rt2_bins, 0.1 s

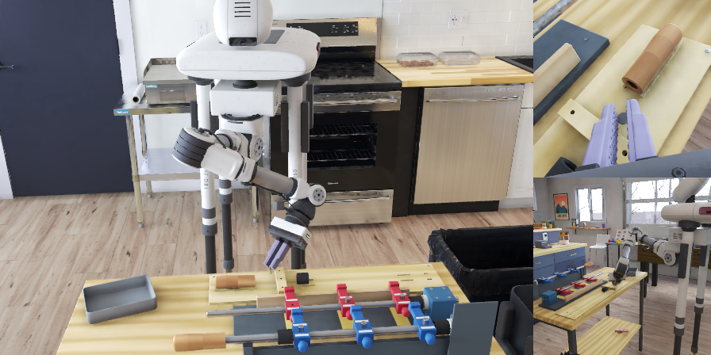R 610 134 879, 66 -43 -61, -55 -84 0, 11. Base. Camera 1898 308 1670, -91 -13 -39, -13 99 -2

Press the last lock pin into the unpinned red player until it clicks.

0 132 130 135 128 128 133 239 128 128 128
